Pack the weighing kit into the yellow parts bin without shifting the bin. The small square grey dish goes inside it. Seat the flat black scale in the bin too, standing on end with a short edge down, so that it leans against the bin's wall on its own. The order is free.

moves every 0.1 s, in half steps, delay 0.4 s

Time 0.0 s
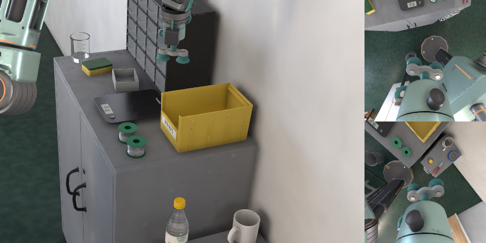C532 R504659561502600506599499487040e432588566 L402638615510599494495495400040e323586603

hold
Re497494488
Re491484471
Re488480461
Re489480459
R497502504501498497500e488486470
R497506512502496495500
R492510526505492491500
R487518542507488486500
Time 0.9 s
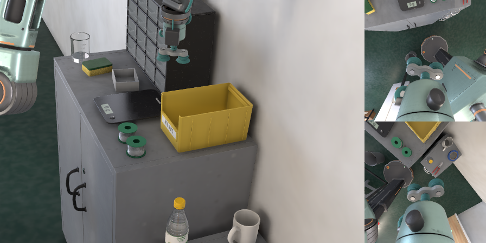C532 R504659561502600506599499487040e430586561 L402638615510599494495495400040e323586603

R484524554510482480500
R481530562513478476500
R477532568514478473500
R478532570514476473500
R478532570514476473500
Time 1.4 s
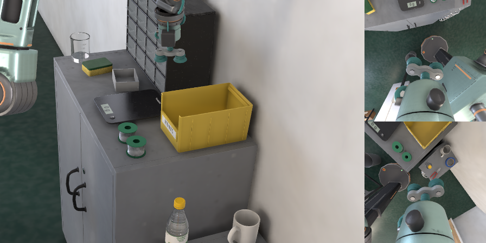C532 R502662568509599510599491495040e425584560 L402638615510599495495495400040e323586603

R478534570514476473500
R478534570514476473500e473510517
R480534569514476473500e485500501
R479532568516476473500e494496496
R477532568516476473500e498504505
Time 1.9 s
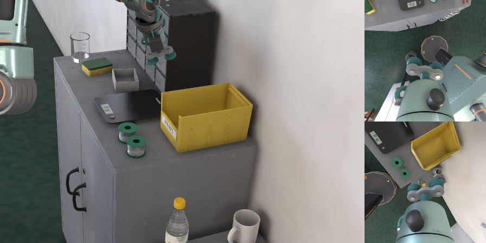C532 R497670585527593525594469512040e414588569 L402638615510599495495495400040e323586603

R478534570515476475500e505506511
R479534572514476473500e510512517
R478534570514478473500e519510517
R478534570513476476500e530510517
R478534570509476478500e540510514
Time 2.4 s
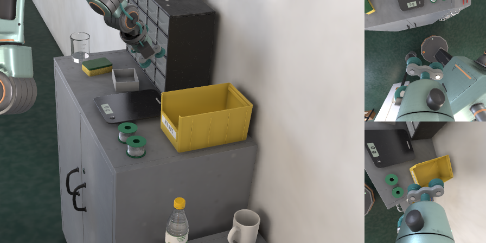C532 R491680603541580544579444526040e410590572 L402638615510599495495495400040e323586603

R477534573503474483500e539514517
R477534573493474490500e526518523
R477536573482474495500e529518519
R476536576477474498500e526520521
R476536576474474501500e513526532
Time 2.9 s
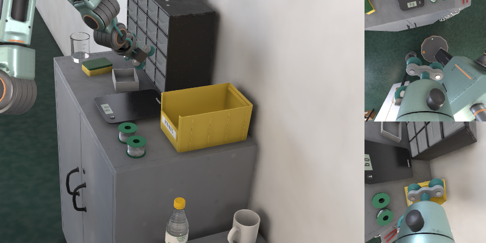C532 R484690625545563563555425536040e417593577 L402638615510599495495495400040e323586603

R477536573472474502500
R477536573472474502500
R476536576472474502500
R476536576472474502500
R475536574472474502500
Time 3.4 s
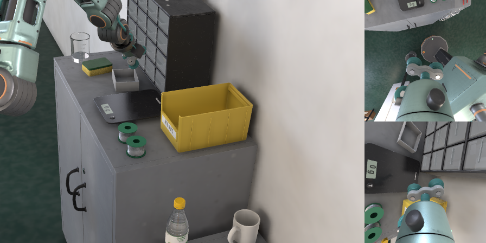C532 R478700645531573560541432561040e423599584 L402638615510599495495495400040e323586603

R477536573472474502500
R478534575474474501500
R478536575474474501500
R478538575474474501500
R479538572474476501500
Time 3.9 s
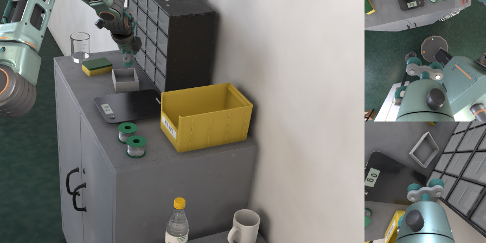C532 R472709663518587546526451583040e425611595 L402638615510599495495495400040e323586603

R481536562479480501500
R485534547483484501500
R490528531489488501500
R496520515496494500500
R498510505
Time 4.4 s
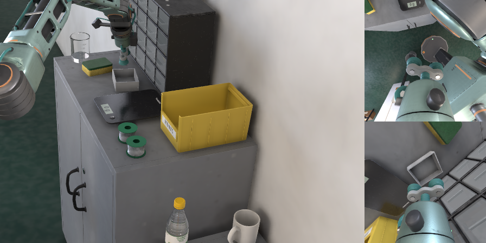C532 R466721685507597523503477597040e433632606 L402638615510599495495495400040e323586603

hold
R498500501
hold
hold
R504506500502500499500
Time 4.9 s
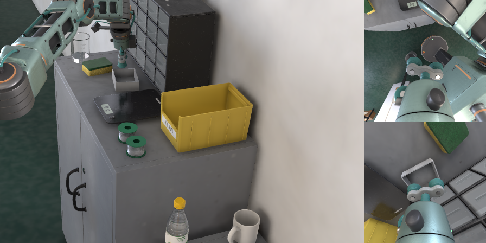C532 R464727691505599516496484599040e438649610 L402638615510599494495495400040e323586603

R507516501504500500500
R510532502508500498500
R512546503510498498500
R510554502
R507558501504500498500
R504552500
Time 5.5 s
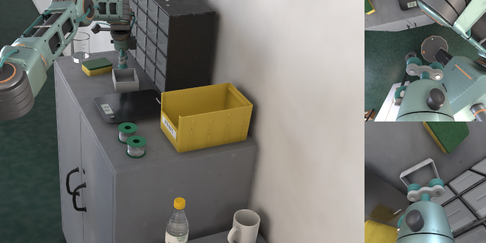C532 R464728691505598518496482598040e438650610 L402638615510599494495495400040e323586603

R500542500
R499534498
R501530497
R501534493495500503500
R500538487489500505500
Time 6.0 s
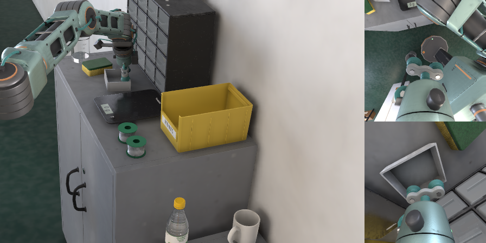C532 R467742692507597523495477597040e439658611 L402638615510599494495495400040e323586603

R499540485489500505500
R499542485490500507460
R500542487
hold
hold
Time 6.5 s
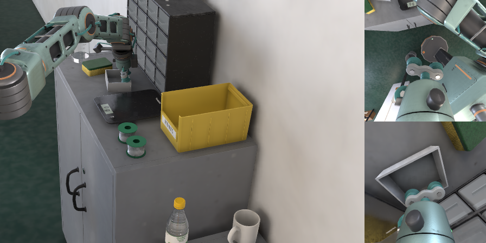C532 R467744691508597521495479598040e439662611 L401638614510599495495495400040e323586603

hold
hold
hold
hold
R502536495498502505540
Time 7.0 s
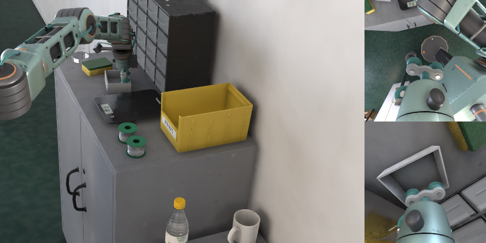C532 R466744690507598518495483598000e440662611 L401638614510599495495495400040e323586603

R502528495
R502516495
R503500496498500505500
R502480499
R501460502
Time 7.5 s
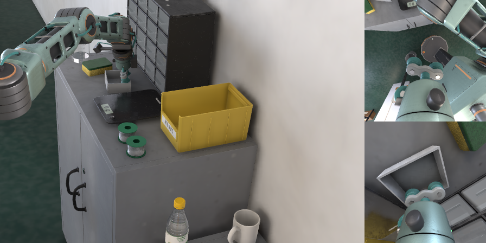C532 R466744690507598518495483598000e439662611 L401638614510599495495495400040e323586603

R492456502497502504500
R484460499495502503500
R479474499495500503500
R479486499493500503500
R483494497
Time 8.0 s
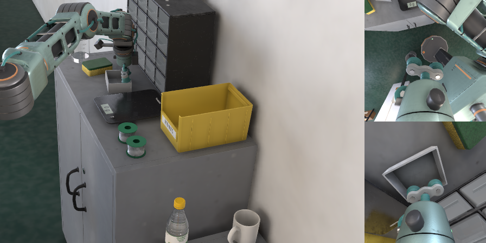C532 R467740690505599516495484599040e440657611 L402638615510599494495495400040e323586603

R486500498496502502500
hold
R497500499498500501500
hold
hold
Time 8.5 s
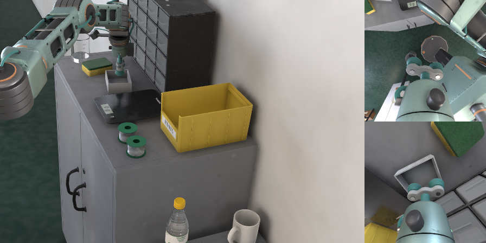C532 R462734689503599512496488599040e438654611 L402638615510599494495495400040e323586603

R499506498504500498500
R500510496507500497500
R500524496509498496500
R500538496509498496460e483510506
R501550497
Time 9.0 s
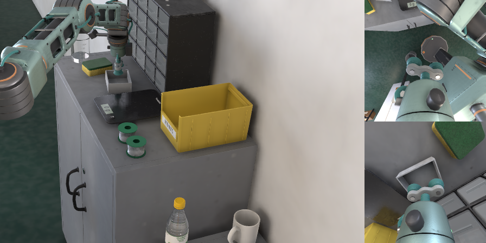C532 R461734689502599510497490599040e438654611 L402638615510599494495495400040e323586603

R500550500
R500542500
R500528500
R500514500
R499510498
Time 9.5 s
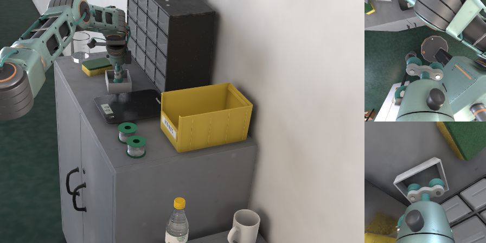C532 R461741688505599516496484599040e435655612 L402638615510599495495495400040e323586603

R500506500
hold
hold
R501496502
R502486499
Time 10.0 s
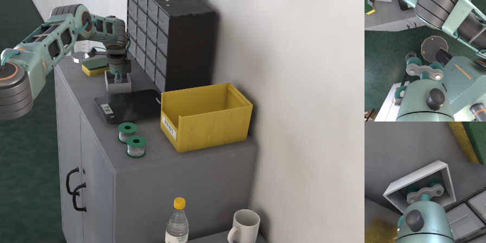C532 R461748688505599516496484599000e436661612 L402638615510599495495495400040e323586603

R504470494
R510458484
R522450467502498499500
R534446451500496500500
R543444437500494500500
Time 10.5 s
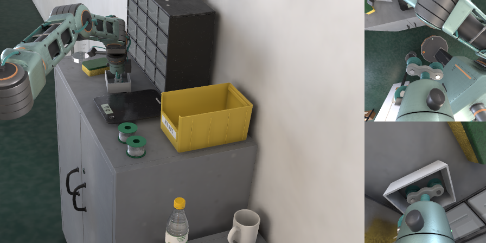C532 R461747688505599516496484599000e436660612 L402638615510599494495495400040e323586603

R552446427500494500500
R556448422500494500500
R559448423498494501500
R560450427499494503500
R563452428501494502500e521456470
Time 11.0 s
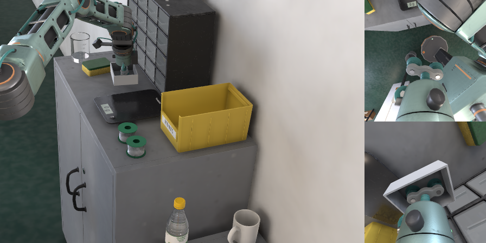C532 R468734677505599516493484598000e435641609 L402638615510599494495495400040e323586603

R568456428500494500500
R571458431500492500500
R576464433500492500500
R579470434500494500500
R584476435500494500500
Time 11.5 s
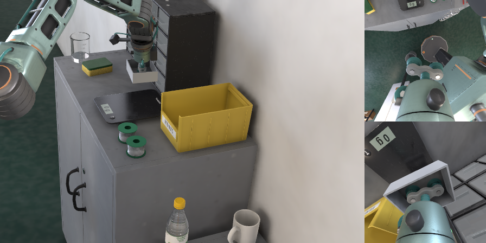C532 R482721659503599516488484598000e439625601 L402638615510599494495495400040e323586603

R587482436500494500500
R587490436500494500500
R585498437500494500500
R578504445500494500500
R566504453500494500500
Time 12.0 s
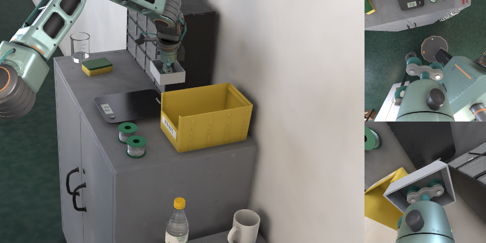C532 R502711641502599516482485597000e451619592 L402638615510599494495495400040e323586603

R548504466
R530502479502498499500
R514500491e510508498
hold
R500500500503500501500
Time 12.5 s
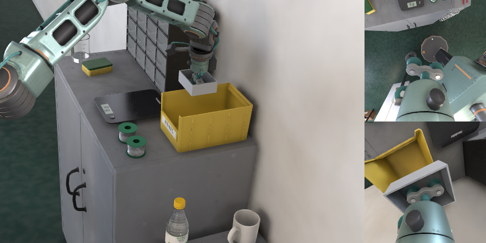C532 R525710625500599515476486596000e467622583 L402638615510599495495495400040e323586603

hold
R500502500
R500512500
R499526503
R499548503503500501500
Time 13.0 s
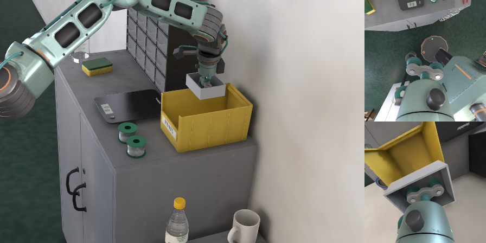C532 R530710621500599515475486596000e470624581 L402638615510599494495495400040e323586603

R500566504
R500580504
R500582504
R499580503504500500500
R497576504
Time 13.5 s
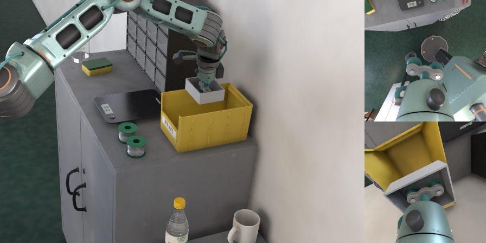C532 R530714621500599515475485596000e471627582 L402638615510599495495495400040e323586603

R497566504
R498554505
R498540505
R498528505
R500516504
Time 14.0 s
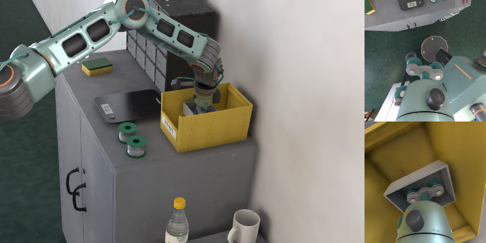C532 R529737622499599516475484595000e474640586 L402638615510599495495495400040e323586603

R501510502500500500530
R500506500
hold
hold
hold
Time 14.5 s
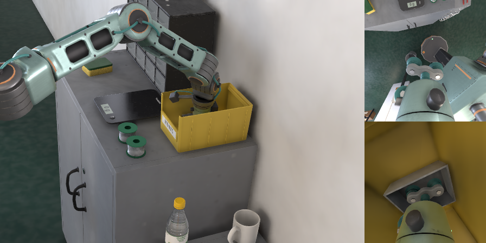C532 R529747623499599516475484595000e476648587 L402638615510599494495495400040e323586603

hold
hold
hold
R500502500
hold
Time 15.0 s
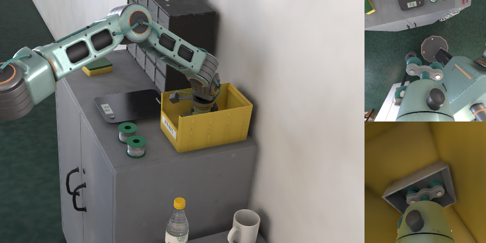C532 R529748623499599516475484596040e476648587 L402638615510599494495495400040e323586603

hold
R500496500
R500488500
R501472497
R502454495500502500500e489470501
R501432493498508501500
R501414493498514501500
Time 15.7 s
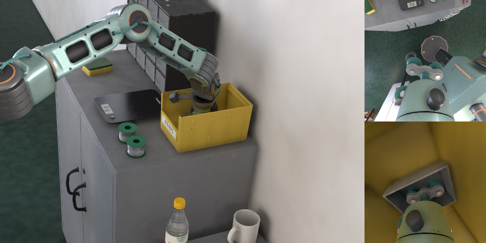C532 R529747623499599516475484595040e476648587 L402638615510599495495495400040e323586603

R501404493498524501500
R499404494497530504500
R493410499495534504500
R484422503495536504500
R473440513497538504500
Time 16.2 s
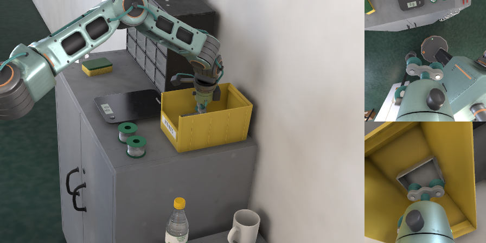C532 R530731622500599516483485597040e473637586 L402638615510599494495495400040e323586603

R464456522496538502500
R457470527495538503500
R456480528495538504500
R456492528497538504500
R457500527497536504500
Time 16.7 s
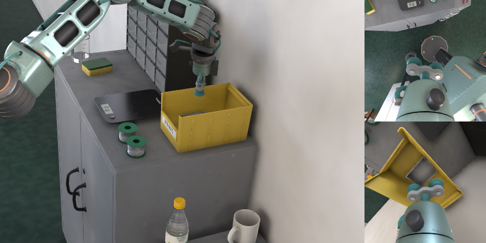C532 R525710623502599512516487598040e467621581 L402638615510599494495495400040e323586603

R457506525497536504500
R458510524497538504500e476500516
R460516523497538504500
R462522523497538504500
R469532524497538504500
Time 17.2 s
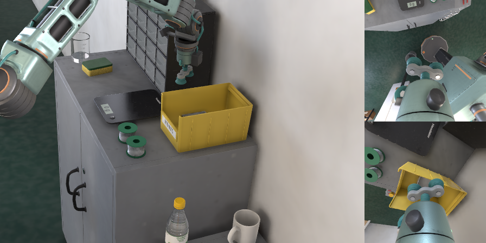C532 R515707630503600508547492588040e459615584 L402638615510599494495495400040e323586603

R474542525495536504500
R480552527497536504500
R484558527496534502500
R490556525498528501500
R494552520499520503500
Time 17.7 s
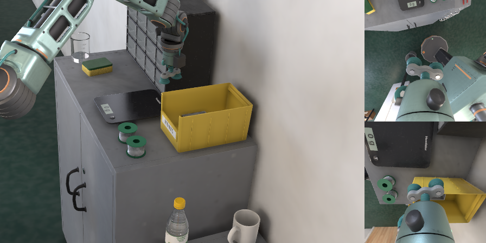C532 R504713637502600503577497563040e455616587 L402638615510599495495495400040e323586603

R497538512501512502500
R500522504
R500510500500502500500
hold
hold
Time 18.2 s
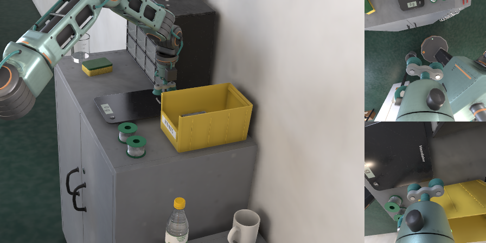C532 R501727643500600500591500543040e458627593 L402638615510599494495495400040e323586603

hold
R500508500
R497520499
R497536499
R496546497500500500460
R497546499
